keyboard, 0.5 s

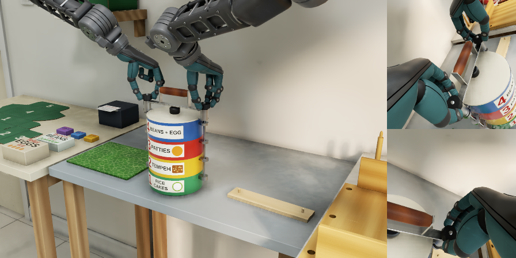R 27 284 1023, 4 100 3, 75 -5 66, 22, tips 12 27 124, 25 64 126, 7 65 125, -10 43 55. L -127 285 1111, 6 100 1, -97 6 -23, 22, tips 17 -29 124, 23 -66 126, 6 -65 125, -10 -43 56. Base. Camera 1294, 0 33 95, 100 0 0

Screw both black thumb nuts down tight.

R> d1 r3 i1 q55 l1 z10 thumb 2 -5 0 index -1 7 0 middle 0 4 0 ring 0 -1 7 L> e4 z9 thumb -1 6 0 index 0 -5 0 middle 0 -4 0 ring 0 1 4
